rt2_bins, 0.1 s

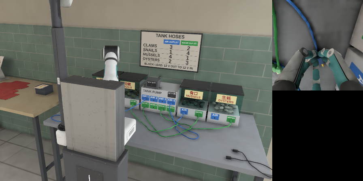R 608 251 14, 0 0 -100, 59 -80 1, 12, tips 0 -11 145, 12 -1 145, 12 11 146, -12 7 145, -6 -3 143. Base. Camera -838 -469 751, 88 32 -34, 35 -94 2

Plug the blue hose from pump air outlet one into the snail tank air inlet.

0 128 128 131 128 128 128 254 128 128 128 128 128 128 128 128 128 128 128 128 128 128 128 128 128 128
